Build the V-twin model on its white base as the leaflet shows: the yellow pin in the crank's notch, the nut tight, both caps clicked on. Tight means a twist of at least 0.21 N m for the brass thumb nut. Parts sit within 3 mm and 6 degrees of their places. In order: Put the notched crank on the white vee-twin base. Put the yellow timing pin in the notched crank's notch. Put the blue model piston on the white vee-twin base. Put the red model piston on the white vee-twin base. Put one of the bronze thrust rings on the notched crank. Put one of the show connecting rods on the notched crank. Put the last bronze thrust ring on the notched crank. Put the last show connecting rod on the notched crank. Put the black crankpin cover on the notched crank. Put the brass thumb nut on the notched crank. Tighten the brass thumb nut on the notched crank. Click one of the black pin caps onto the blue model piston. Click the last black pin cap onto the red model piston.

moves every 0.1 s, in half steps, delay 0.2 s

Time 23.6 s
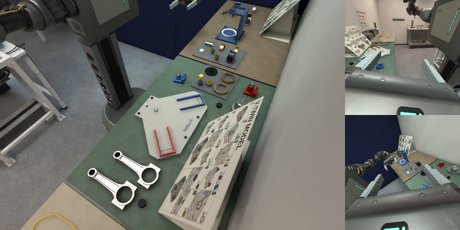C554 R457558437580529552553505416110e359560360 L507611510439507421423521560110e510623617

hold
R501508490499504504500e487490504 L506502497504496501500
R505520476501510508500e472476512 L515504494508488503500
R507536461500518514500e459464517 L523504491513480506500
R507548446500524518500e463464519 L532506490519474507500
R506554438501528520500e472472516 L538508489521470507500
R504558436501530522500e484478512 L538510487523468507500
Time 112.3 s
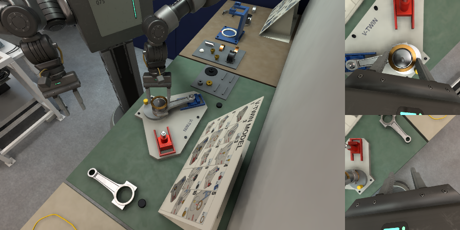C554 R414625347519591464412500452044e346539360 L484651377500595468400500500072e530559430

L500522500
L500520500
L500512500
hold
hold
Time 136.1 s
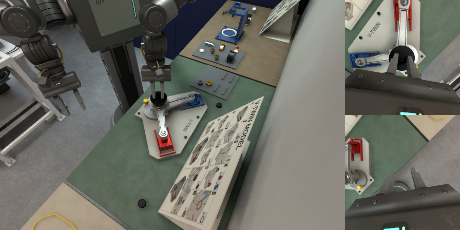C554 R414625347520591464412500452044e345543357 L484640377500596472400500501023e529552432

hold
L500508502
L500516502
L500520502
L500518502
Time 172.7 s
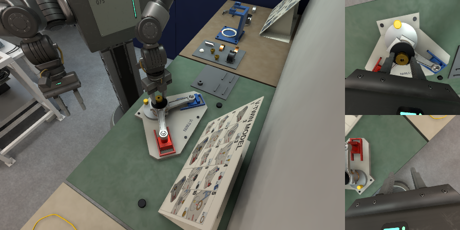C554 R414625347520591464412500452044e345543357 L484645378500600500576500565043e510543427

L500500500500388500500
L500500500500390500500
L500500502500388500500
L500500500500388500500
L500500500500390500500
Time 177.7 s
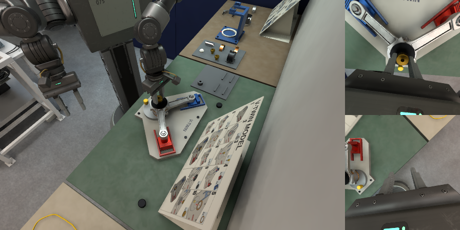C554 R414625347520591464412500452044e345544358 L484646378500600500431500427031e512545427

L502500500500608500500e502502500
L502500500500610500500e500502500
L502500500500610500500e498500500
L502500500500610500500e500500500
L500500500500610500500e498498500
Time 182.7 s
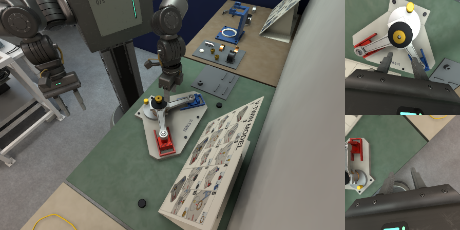C554 R414625347520591464412500452044e345543357 L499640377495600495536507593052e526542434

L547512498497462506500
L545510498495464505500
L542510500495464505500
L540510501495464505500
L540512499495462505500
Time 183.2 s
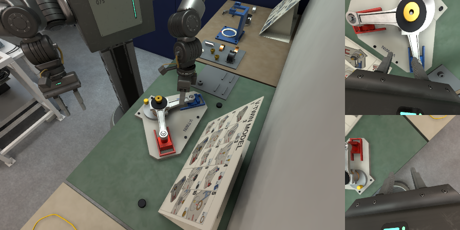C554 R414625347520591464412500452044e345543357 L510643377493599490505511599052e535546438

L538512501495462507500
L538512503495464507500
L538512503497464506500
L534512504497464506500
L534510504495462505500
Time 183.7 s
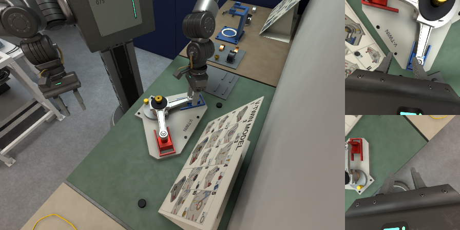C554 R414625347520591464412500452044e345543357 L521646377492598483471514595052e545551443

L533510506495462505500
L533512506497462506500
L531512506497464506500
L531512506495464505500
L529512508495462505500
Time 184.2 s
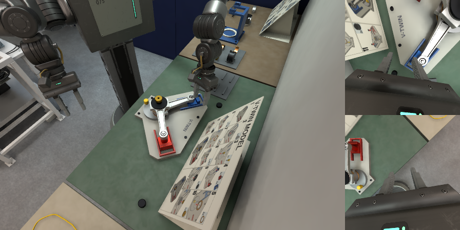C554 R414625347520591464412500452044e345543357 L529649379493597477440515579052e552556449

L531512508497462506500
L529510508497464506500
L527512510495464505500
L527512510495464505500
L529512510495464505500
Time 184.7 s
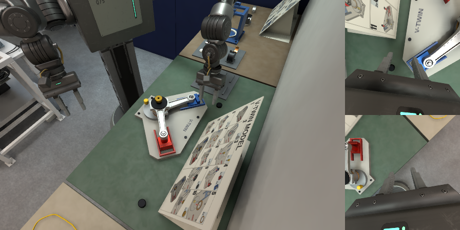C554 R414625347520591464412500452044e345543357 L538652381497596472417513553052e558561454

L527510512497462506500e514510516
L525512511497462506500e512506516
L525512511495464505500
L527512512495464505500
L527510512497464506500
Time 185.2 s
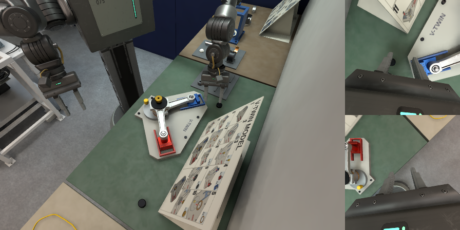C554 R414625347520591464412500452044e345544357 L545655383502595468403510522052e562564458

L524510513497462506500
L522512513495462505500
L522512513495464505500
L522512513497466506500
L519510511497472506500
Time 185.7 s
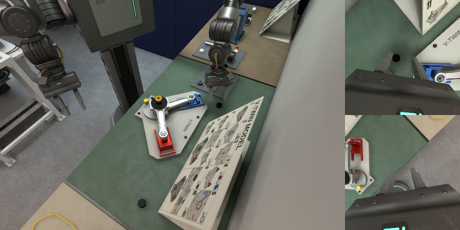C554 R414625347520591464412500452044e345544358 L551658387509594467401505488052e566568462

L513506508497478504500
L507502505
L502500502500496500500
hold
hold
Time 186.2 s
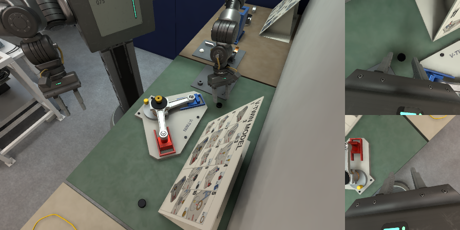C554 R414625347520591464412500452044e345544358 L555661389512593467406500466052e567571464

hold
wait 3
L500522498
L500544498
L500550500
L500540500
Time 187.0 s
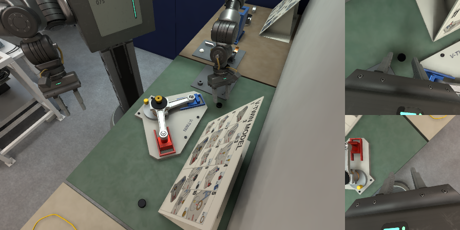C554 R414625347520591464412500452044e345544358 L555662389513593467406500465052e567572464

L498522500
hold
hold
L500500500500500500460
L500500500500500500460
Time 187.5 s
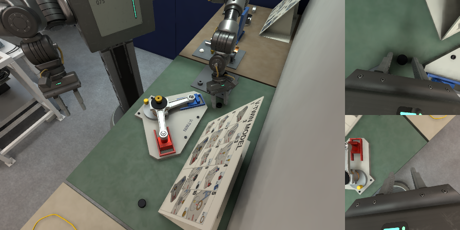C554 R414625347520591464412500452044e345544358 L555670389513593467406500465052e567577463

L500500500500500500460
L500500500500500500461
hold
hold
hold
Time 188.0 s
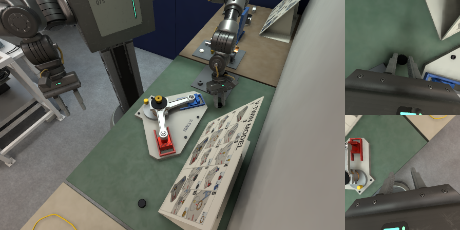C554 R414625347520591464412500452044e345544358 L555670389513593467406500465027e567577463

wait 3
L496472501e501476506
L490446503e499458506
L465430503500502500500e494452499
L439430506500504500500e487448492
L414440507500504500500
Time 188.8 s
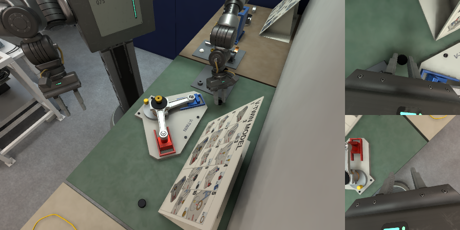C554 R414625347519591464412500452044e345544357 L554663389513593467406500465027e567573463

L400454509502506500500
L394462508502506500500
L398466507500504500500
L423492506500504500500
L453516504
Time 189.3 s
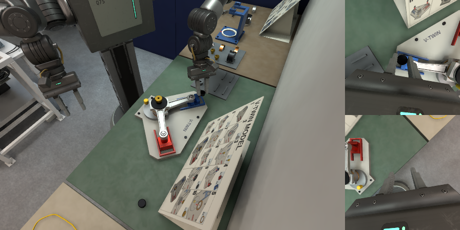C554 R414625347520591464412500452044e345544358 L527649391511593466405500470027e559561455

L481520504
L496510501
L500502500
hold
hold
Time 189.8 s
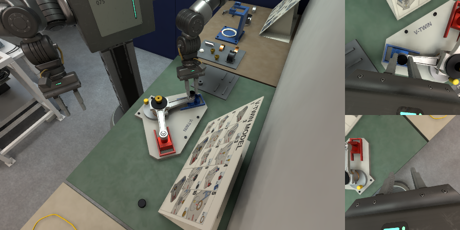C554 R414625347519591464412500452044e345544358 L521652391511593466404500471027e556562451

hold
hold
hold
hold
L502508500
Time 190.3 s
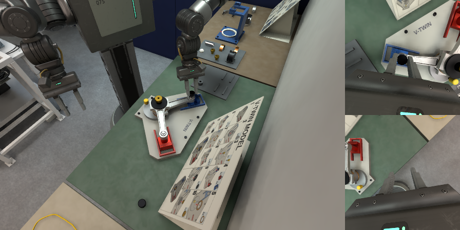C554 R414625347520591464412500452044e345544358 L521651391511593466404500471027e556562451

L502516500
L502518502
L500514500500500502500
L500510500
L502510500
hold
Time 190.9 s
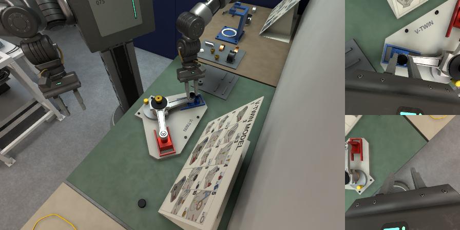C554 R414625347520591464412500452044e345544358 L521655391510593466404499471027e557565451

hold
L502508500
L502514500
hold
L502512500
hold
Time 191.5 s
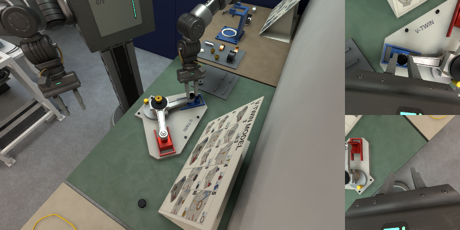C554 R414625347520591464412500452044e345544358 L521655391510593465404499471027e557566451

hold
L502506500502500500500
L502502500
hold
hold
hold
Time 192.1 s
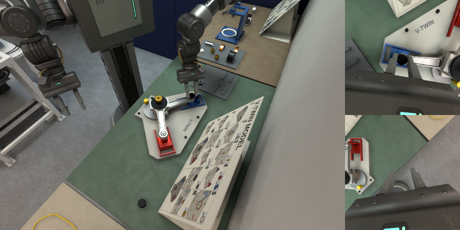C554 R414625347520591464412500452044e345544358 L521655391510593466404500471027e557565450

L502502500500500500514
hold
hold
hold
hold
hold
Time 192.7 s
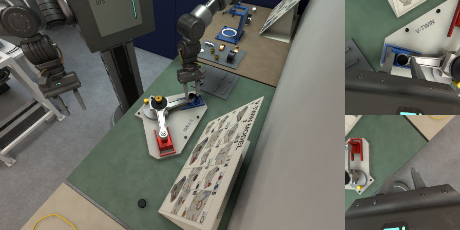C554 R414625347520591464412500452044e345544358 L521656391510593466404500471041e557566450

hold
R517510482500500500508 L502474502
R533520462 L505450509500498500500e500456514
R550530440500498500500 L522440529500494500500
R562536428e554522473 L539444556500488498500
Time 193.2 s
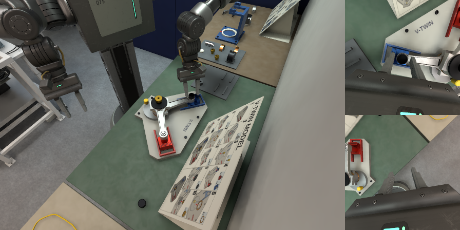C554 R416626344520591464412500452052e346544357 L521652392510593465404500471041e557564451

R567540422e560524474 L553452574498482500500
R569540422498498500500e564528474 L560460583498480500500
R569542420e566532476 L561462587498480500500
R569540420498498498500e569534479 L559462585498482498500
R569542418e571538481 L561462587498482498500
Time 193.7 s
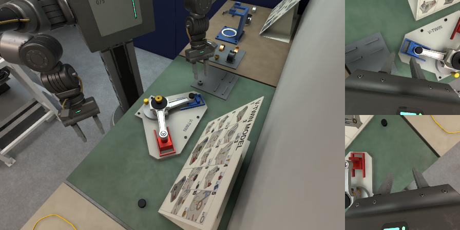C554 R433636326520592465413500451052e361551350 L533639408515593466409500458041e564553466

R569540420496498497500e575536486 L561462587498480498500e521462602
R569540422e578536490 L559464585498480498500e514462605
R569540420 L558464582498482500500
R567540420498498500500 L547472569500484500500
R569540420 L534480547500488500500e502492561
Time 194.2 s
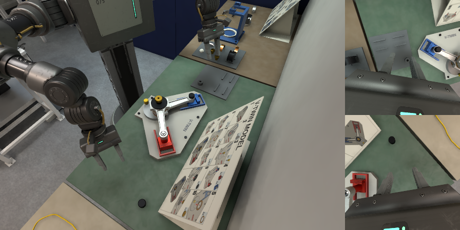C554 R451648305521591465414500450052e380560346 L548629431523591466417499444041e571545493

R567540420498498498500 L519490525e496490532
R563540422498498498500
R553532434
R543522453
R525510475
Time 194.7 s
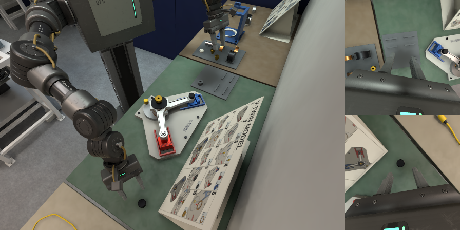C554 R469658285521591465415500448052e407574349 L554625440525591467421499438041e572544508

hold
hold
hold
hold
hold
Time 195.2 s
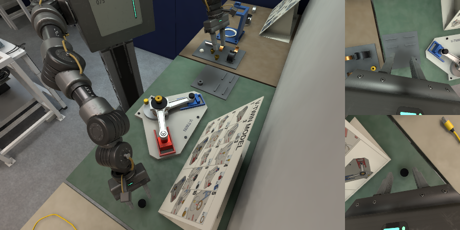C554 R473660280522591464415500448052e421583354 L554625440525591468421499438041e572544508

hold
R500500500
R500500498
hold
hold
